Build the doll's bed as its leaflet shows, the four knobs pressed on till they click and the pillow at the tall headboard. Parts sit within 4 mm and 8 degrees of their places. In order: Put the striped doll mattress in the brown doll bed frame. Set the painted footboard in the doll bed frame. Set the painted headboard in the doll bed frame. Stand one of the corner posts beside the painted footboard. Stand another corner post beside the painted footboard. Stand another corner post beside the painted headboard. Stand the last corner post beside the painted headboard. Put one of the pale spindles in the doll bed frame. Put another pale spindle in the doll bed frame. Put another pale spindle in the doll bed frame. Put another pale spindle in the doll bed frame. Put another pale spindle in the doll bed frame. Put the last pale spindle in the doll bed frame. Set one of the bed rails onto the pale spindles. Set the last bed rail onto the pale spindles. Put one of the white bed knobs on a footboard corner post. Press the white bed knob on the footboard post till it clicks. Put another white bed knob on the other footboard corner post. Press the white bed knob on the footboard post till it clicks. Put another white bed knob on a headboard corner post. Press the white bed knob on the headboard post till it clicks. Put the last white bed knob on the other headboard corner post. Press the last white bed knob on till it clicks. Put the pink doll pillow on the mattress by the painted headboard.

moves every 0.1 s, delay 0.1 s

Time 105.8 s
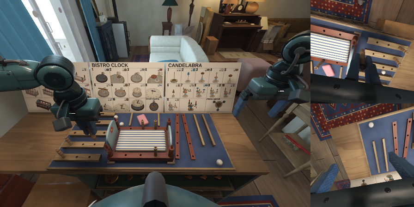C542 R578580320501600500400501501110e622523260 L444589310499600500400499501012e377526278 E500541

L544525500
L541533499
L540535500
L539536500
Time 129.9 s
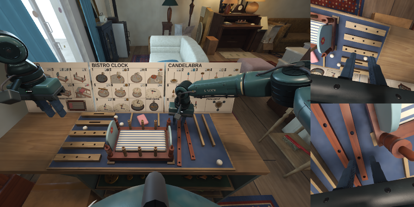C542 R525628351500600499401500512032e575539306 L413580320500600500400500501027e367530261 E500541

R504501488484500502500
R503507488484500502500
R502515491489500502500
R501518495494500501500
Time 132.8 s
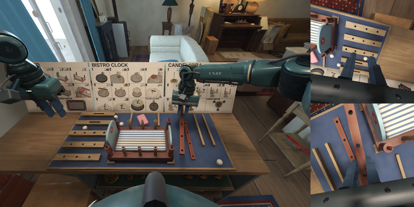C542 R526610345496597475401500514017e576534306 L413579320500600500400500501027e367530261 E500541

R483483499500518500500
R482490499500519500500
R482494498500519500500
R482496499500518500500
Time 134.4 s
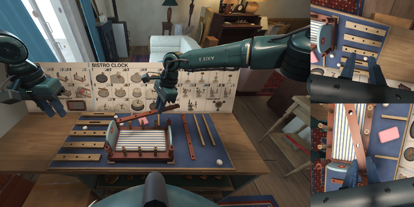C542 R498598343476597492468500595017e568522305 L413580320500600500400500501027e367530261 E500541

R483503500500518501500
R485508500500517500500
R490516499500512500500
R496521499
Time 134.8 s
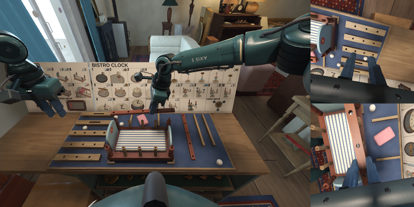C542 R490600343474597499497500600017e562519306 L413579320500600500400500501027e367530261 E500541

R499516500500501500500
hold
hold
hold
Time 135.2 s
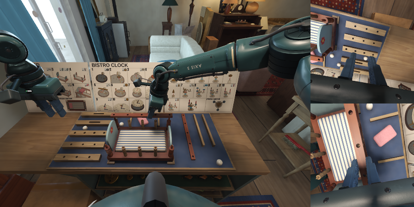C542 R489605343474597500499500600017e561521306 L413579320500600500400500501027e367530261 E500541

hold
R501502500
R500504500500501500500
R500505500
R500505500
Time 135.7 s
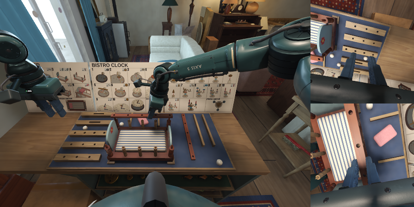C542 R489606343474597500500500600017e561521306 L413579320500600500400500501027e367530261 E500541

R500506500
R500506500
R500505500
R500505500
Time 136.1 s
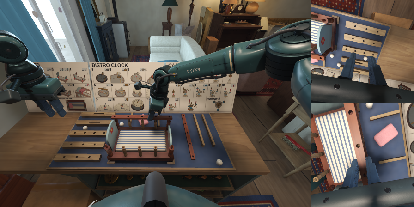C542 R489608343474597500500500600017e561523307 L413579320500600500400500501027e367530261 E500541

R500506500
R500506500
R500505500
R500505500
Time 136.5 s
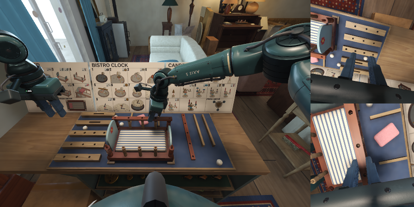C542 R489611343474597500500500600017e560524307 L413579320500600500400500501027e367530261 E500541

R500505500
R500504500
R500502500
hold
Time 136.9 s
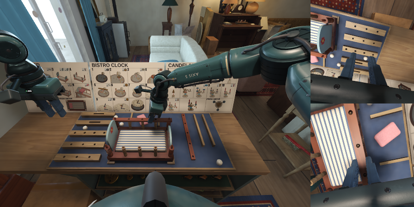C542 R489613343474597500500500600017e560525308 L413579320500600500400500501027e367530261 E500541

hold
R500501500500500499515
hold
R500500500500500500500
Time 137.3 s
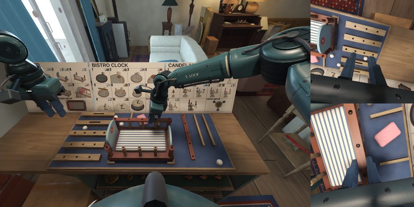C542 R489613343475597500500500600027e560525308 L413579320500600500400500501027e367530261 E500541

hold
L500500500
hold
hold
R503490500500497500500
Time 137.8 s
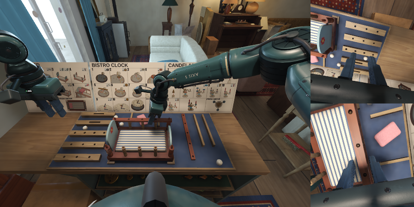C542 R489613343474597500500500600032e560525308 L413579320500600500400500501027e367530261 E500541

R507480500500493499500
R513481499500488498500
R517487499500484497500
R519493499500483497500
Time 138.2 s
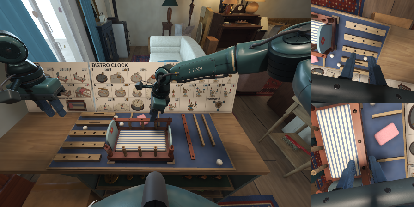C542 R494606343477597497486500599032e564523307 L413579320500600500400500501027e367530261 E500541

R519495500501483497500
R519497499501482497500
R519498499501482497500
R519499499501482497500e507498498
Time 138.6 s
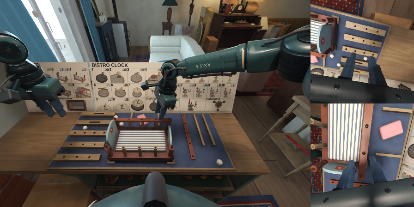C542 R501604343482598493464500593032e568523306 L413579320500600500400500501027e367530261 E500541

R519500500501482497500
R519500500501483497500
R519501500502483498500
R519501500502483498500
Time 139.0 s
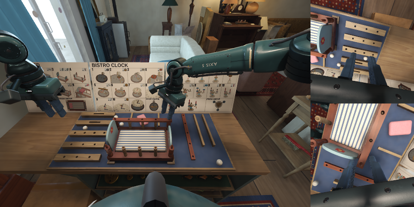C542 R509604342488599491440500580032e571523305 L413580320500600500400500501027e367530261 E500541

R519501500502482498500
R519501500502482498500
R519502500502483498500
R519504501502483498500
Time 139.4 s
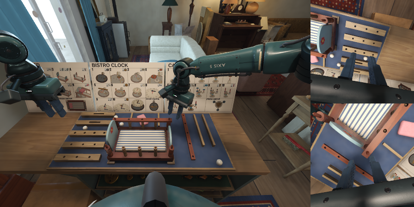C542 R518605342493599492419500559032e578524303 L413580320500600500400500501027e367530261 E500541

R519508501503482498500
R519517501503482498500e509506498
R518526500503482499500e508509499
R519532501503483499500e508514500
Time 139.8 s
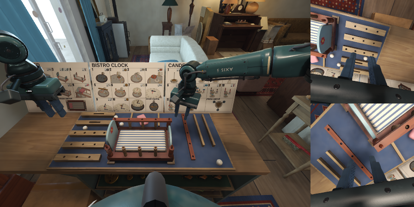C542 R526610343498600495406500535032e582526302 L413580320500600500400500501027e367530261 E500541

R519534501503483499500e508516500
R518535500502483499500e507518500
R517534501503483500500e508518499
R513530501502487500500
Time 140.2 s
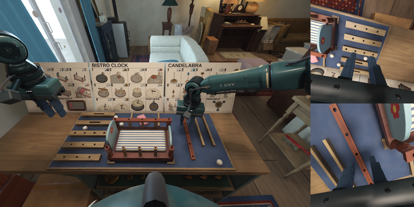C542 R534625343500600498400500510032e585534302 L413580320500600500400500501027e367530261 E500541

R509524500502492500500
R504514500
hold
R499500501500500500500
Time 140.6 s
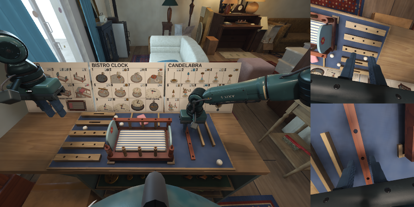C542 R538633343500600500400500499032e586538302 L413580320500600500400500501027e367530261 E500541

hold
hold
R500507500
R500514500
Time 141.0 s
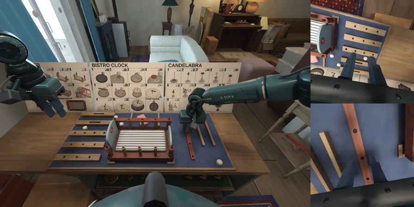C542 R537634343500600500400500499032e585538302 L413580320500600500400500501027e367530261 E500541

R500515500
R500511500
R500506500
hold
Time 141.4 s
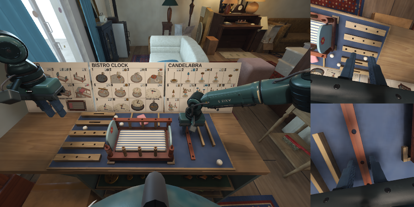C542 R537639343500600500400500499032e585541303 L413580320500600500400500501027e367530261 E500541

hold
R499500500500500500468
hold
R500500500
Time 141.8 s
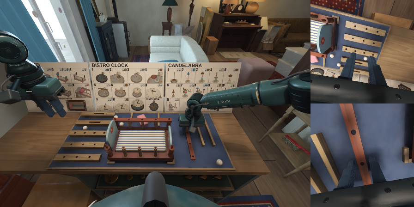C542 R537640343500600500400500499025e584542303 L413580320500600500400500501027e367530261 E500541

hold
hold
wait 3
R500487499
R498472499500501500500
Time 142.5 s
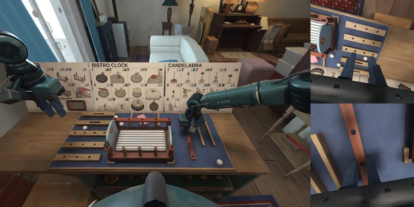C542 R537640343500600500400500499018e584542303 L413580320500600500400500501027e367530261 E500541

R494459497500504500500
R490453494500508500500
R487450492500511500500
R485452490499512500500
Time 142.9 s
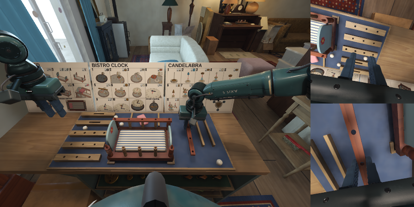C542 R535624342500600501400500505018e587532301 L413580320500600500400500501027e367530261 E500541

R481459489499514500500
R479469487500517500500
R477481486500518500500
R477490486499518500500
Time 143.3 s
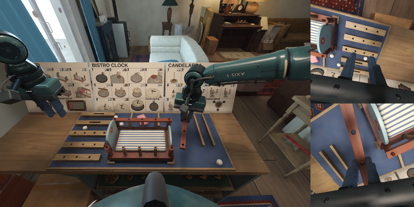C542 R526605336500600501405500530018e585521300 L413580320500600500400500501027e367530261 E500541

R477496487499518500500e483490504
R477498487500518500500
R477499487500518500500
R477499487500518501500
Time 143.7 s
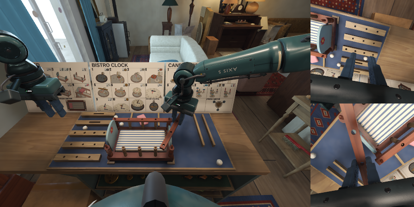C542 R516603330500600500416500555018e577517301 L413579320500600500400500501027e367530261 E500541

R477499486500518501500
R477499486500517500500
R477499486500517500500
R477499487500518500500
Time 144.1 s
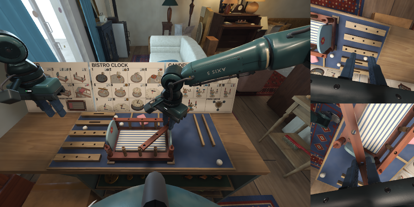C542 R506602324500600500434500575018e569515303 L413579320500600500400500501027e367530261 E500541

R477499487500518500500
R477499487500518500500
R477499486500518500500
R478499486500518500500e477492499
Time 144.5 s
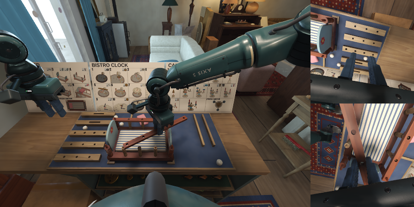C542 R496602318500600500457500590018e560513304 L413579320500600500400500501027e367530261 E500541

R478499487500518501500
R477499487500518501500
R477499486500518500500
R479500487500517500500
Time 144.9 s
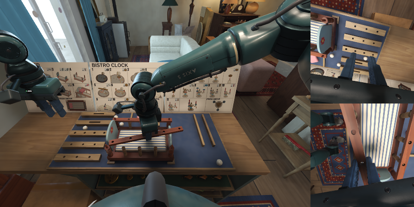C542 R486602313500600500482500598018e550511303 L413579320500600500400500501027e367530261 E500541

R484507490500512500500
R490513495500507500500
R496510498500504500500
hold
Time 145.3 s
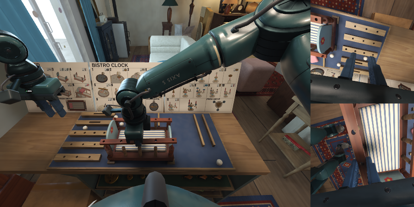C542 R480605309501600500499500600018e544512303 L413580320500600500400500501027e367530261 E500541

hold
hold
hold
R501502500
R501503500
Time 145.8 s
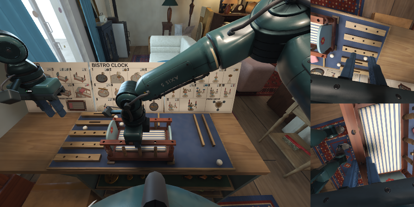C542 R480605309500600500499500600018e544512303 L413580320500600500400500501027e367530261 E500541

R501504500
R500505500
R500506500
R500506501
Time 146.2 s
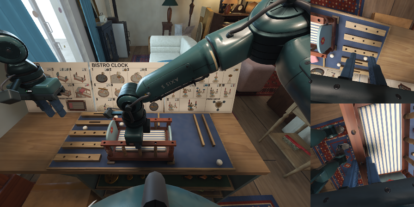C542 R481607309500600500499500600018e544513304 L413579320500600500400500501027e367530261 E500541

R500506500
R500505500
R500505500
R500506500
